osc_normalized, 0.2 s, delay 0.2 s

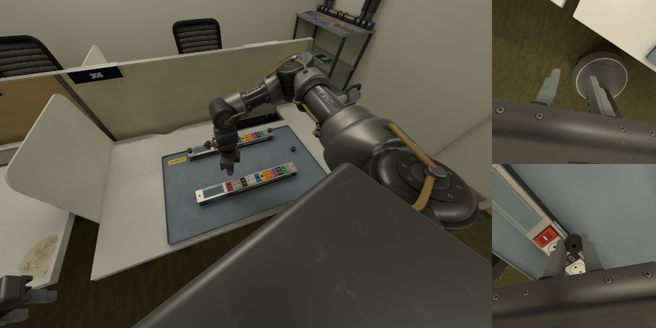R 485 -234 93, 0 0 -100, 75 -66 0, 24. L 360 350 207, 0 0 -100, 0 -100 0, 42. Base. Head -36 53. Camera 110 -44 685, 49 -36 -80, -59 -81 0

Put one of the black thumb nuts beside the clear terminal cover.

[-0.018, 0.289, -0.002, 0.000, 0.000, 0.000, 0.99, 0.000, 0.000, 0.000, 0.000, 0.000, 0.000, 0.24, 0.000, 0.000, 0.000, 0.000, 0.000]
